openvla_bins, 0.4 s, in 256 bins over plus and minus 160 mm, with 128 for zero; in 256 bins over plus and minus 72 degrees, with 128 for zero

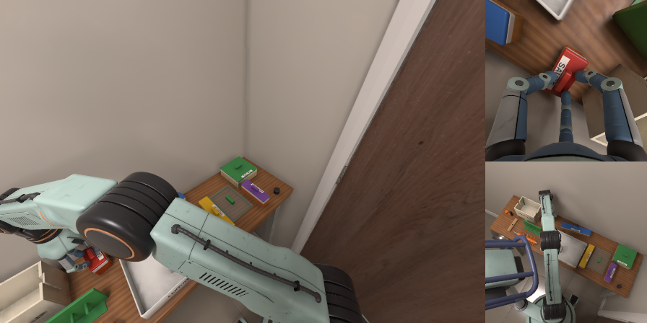R -487 293 527, 3 75 66, -61 54 -58, 35, tips 0 -26 147, 22 12 147, -22 13 147. Base. Head -45 40. Camera 635, 0 -76 -65

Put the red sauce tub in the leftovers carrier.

128 130 130 128 128 128 36 128 138 128 119 123 128 136 123 128 128 128 128 128 128
